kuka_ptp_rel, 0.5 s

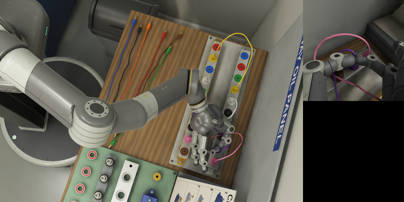R joints 38 80 52 91 69 -90 58, 771 -196 65, 52 -66 -54, -76 -65 6, 0, tips 0 -8 156, 30 94 176, 0 11 159, -30 94 177. Torso joints 872. Base. Camera 543 -364 1408, -2 23 -97, 99 10 0

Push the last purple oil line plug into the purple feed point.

PTP_REL {A1 -0.27, A2 0.41, A3 -0.29, A4 -0.40, A5 -0.24, A6 0.15, A7 0.15}
